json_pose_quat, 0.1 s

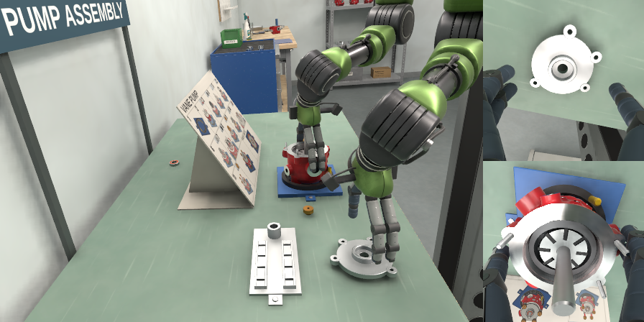R 345 61 933, 1 0 -100, -32 95 0, 126, tips 0 -75 146, 12 74 147, -12 74 146. L 236 376 922, 0 -1 -100, 29 -96 1, 112, tips 0 65 145, 12 -64 146, -12 -64 147. Base. Camera 328 933 1319, 20 -89 -41, -98 -18 -9
{"right": {"position": [0.345, 0.061, 0.933], "rotation": [0.004, -0.164, 0.986, -0.001], "gripper": 0.126, "thumb": [0.000, -0.075, 0.146], "index": [0.012, 0.074, 0.147], "middle": [-0.012, 0.074, 0.146]}, "left": {"position": [0.236, 0.376, 0.922], "rotation": [0.003, 0.990, 0.144, 0.000], "gripper": 0.112, "thumb": [0.000, 0.065, 0.145], "index": [0.012, -0.064, 0.146], "middle": [-0.012, -0.064, 0.147]}, "base": [0.000, 0.000, 0.000]}

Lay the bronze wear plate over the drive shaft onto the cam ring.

{"right": {"position": [0.344, 0.061, 0.963], "rotation": [0.011, -0.173, 0.985, 0.006], "middle": [-0.012, 0.074, 0.147]}, "left": {"middle": [-0.012, -0.064, 0.146]}}
